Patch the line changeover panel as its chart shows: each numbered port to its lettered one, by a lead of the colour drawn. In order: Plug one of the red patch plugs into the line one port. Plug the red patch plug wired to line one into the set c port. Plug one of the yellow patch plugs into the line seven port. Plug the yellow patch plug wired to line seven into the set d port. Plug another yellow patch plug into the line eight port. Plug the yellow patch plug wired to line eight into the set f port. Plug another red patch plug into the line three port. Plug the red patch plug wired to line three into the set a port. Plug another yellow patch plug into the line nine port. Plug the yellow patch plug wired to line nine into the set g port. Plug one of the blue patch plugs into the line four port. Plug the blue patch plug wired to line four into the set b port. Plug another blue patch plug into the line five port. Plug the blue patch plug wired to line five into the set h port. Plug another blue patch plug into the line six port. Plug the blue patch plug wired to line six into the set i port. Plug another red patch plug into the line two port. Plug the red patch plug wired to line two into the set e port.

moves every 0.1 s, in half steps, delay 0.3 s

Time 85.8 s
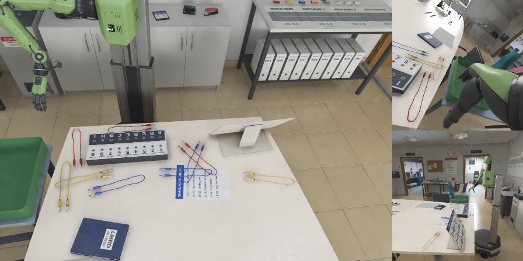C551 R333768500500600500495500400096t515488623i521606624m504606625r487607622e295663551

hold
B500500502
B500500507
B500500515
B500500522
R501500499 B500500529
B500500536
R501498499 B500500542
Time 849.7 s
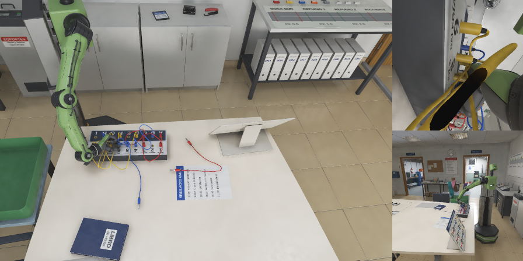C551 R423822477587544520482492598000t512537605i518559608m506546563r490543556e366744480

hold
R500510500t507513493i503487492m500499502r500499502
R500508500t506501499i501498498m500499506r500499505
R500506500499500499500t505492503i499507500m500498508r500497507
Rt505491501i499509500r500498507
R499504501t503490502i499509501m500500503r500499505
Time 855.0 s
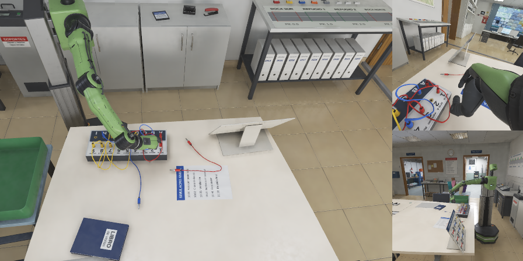C551 R467787455494592538597497523012t517527607i517567608m506543574r490540566e404712475

R499500499 B558497445
B563497440
R501502499 B566496437
B566496436
B566496437
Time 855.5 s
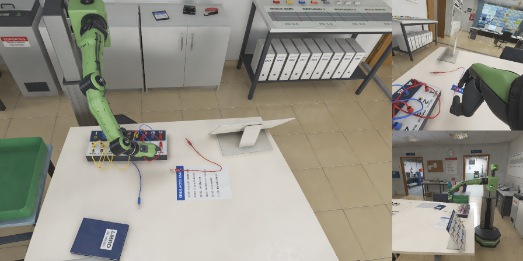C551 R467787443500592538600497506012t517527607i517567608m506543574r490540566e408712473

B564496440
B560497443
B555497449
R499500501500500500500 B548498455
R497500500 B539498462
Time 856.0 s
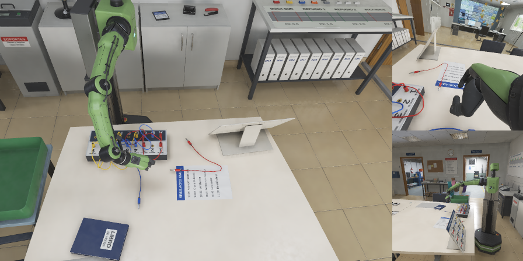C551 R463787426510592537598497482012t517527607i517567608m506543574r490540566e414712470

R499498501 B530499471
B520499482
B510499492
R501498501
hold
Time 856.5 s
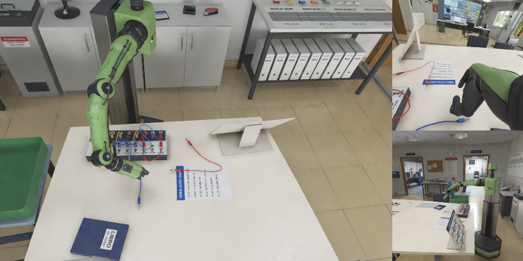C551 R459788415515592535594497466012t517527607i517567608m506543574r490540566e417712467

hold
hold
hold
hold
B500500500
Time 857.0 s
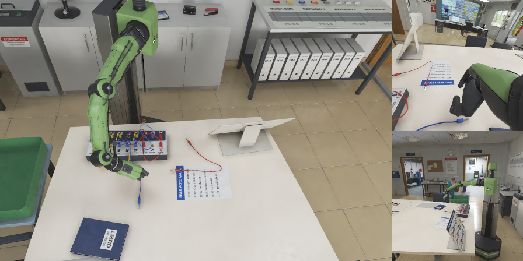C551 R459787414516592535594497465012t517527607i517567608m506543574r490540566e418712466

R500506500e500506500
R500520500e500522500
R500536500e500536500
R500546500e500544500
R500544500e500544500
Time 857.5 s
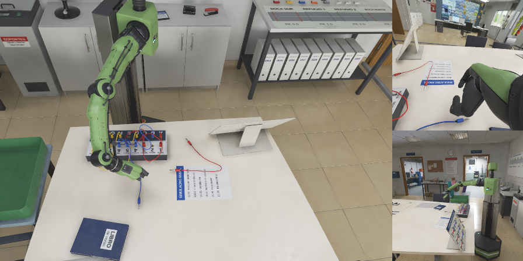C551 R459788414516592535594497465012t517527607i517567608m506543574r490540566e418712466

R500534500e500536500
R500518500e500520500
hold
R501498501
hold
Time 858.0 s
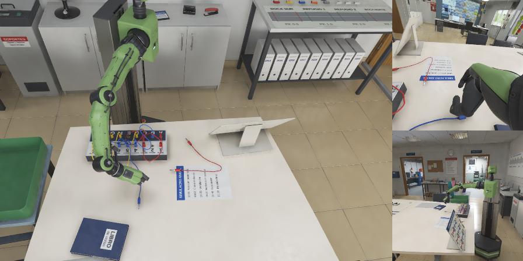C551 R459799414516592535594497465012t517527607i517567608m506543574r490540566e418723466

hold
R502518493499512499500
R506536486496526498500
R509554478496540498500
R512566472494552497500
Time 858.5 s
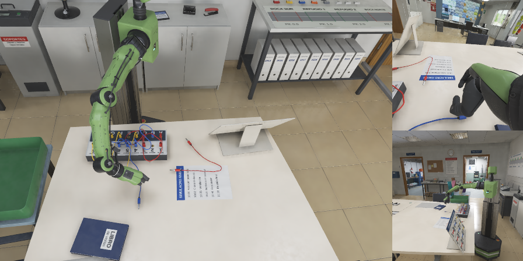C551 R459799414516592535594497465012t517527607i517567608m506543574r490540566e418724466

R512572469493560496500
R514568468493564496500
R514558468493566496500
R514548471492566494500
R514536471492566491500
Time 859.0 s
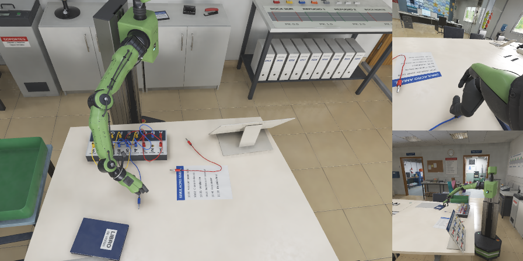C551 R462814408530593522572493431012t517527607i517567608m506543574r490540566e412731469

R511524471492568491500
R508512473490568490500
R505504479492568488500
R502494484492568486500
R498486489491568484500
